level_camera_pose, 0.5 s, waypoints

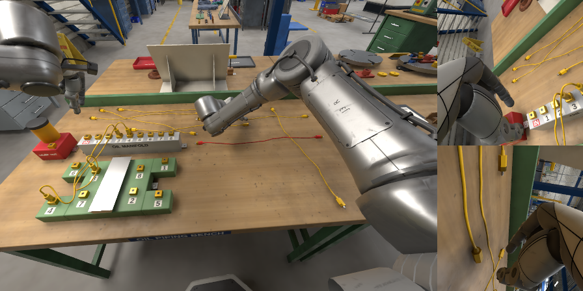R 116 475 649, 85 52 6, -7 0 100, 14, tips 15 29 135, 16 72 136, 7 47 80, -11 43 71. L -411 283 438, -29 95 -9, 30 0 -95, 16, tips 15 -28 134, 17 -73 135, 7 -47 80, -11 -44 71. Base. Head -9 46. Camera 535, 0 72 69, 100 0 0
R529619412585552506493500600014t500500500i500500500m500500500r500500500 L397571360471595491530500405016t500500500i500500500m500500500r500500500 B500500500 E500500

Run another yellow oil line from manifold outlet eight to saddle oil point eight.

R531632412585552506493500600012t500501500i500499500 L397571360471595491531500405016m500500499
